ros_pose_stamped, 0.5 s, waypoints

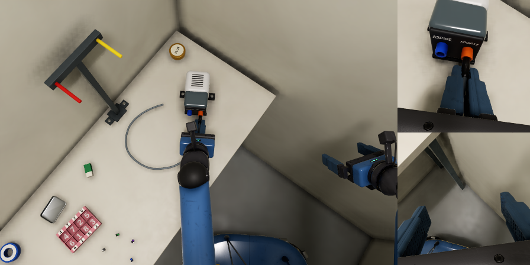R 495 -130 985, 51 23 -83, 37 -93 -4, 94. L 580 260 884, 79 -1 -62, -1 -100 0, 9. Base. Camera 310 238 1769, 27 2 -96, 7 -100 -1
right_pose: {position: {x: 0.4951, y: -0.1301, z: 0.9849}, orientation: {x: -0.941, y: -0.174, z: -0.282, w: 0.072}}
right_gripper: {position: 0.0940}
left_pose: {position: {x: 0.5803, y: 0.2595, z: 0.8837}, orientation: {x: 0.899, y: -0.007, z: 0.438, w: 0.002}}
left_gripper: {position: 0.0090}
base: {forward: 0.0000, left: 0.0000, turn_left: 0.000}

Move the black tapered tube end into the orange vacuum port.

right_pose: {position: {x: 0.4955, y: -0.1302, z: 0.9847}, orientation: {x: -0.941, y: -0.174, z: -0.282, w: 0.072}}
left_pose: {position: {x: 0.5985, y: 0.2591, z: 0.8842}, orientation: {x: 0.898, y: -0.008, z: 0.440, w: 0.002}}
left_gripper: {position: 0.0000}
base: {forward: -0.0005, left: 0.0000, turn_left: 0.000}
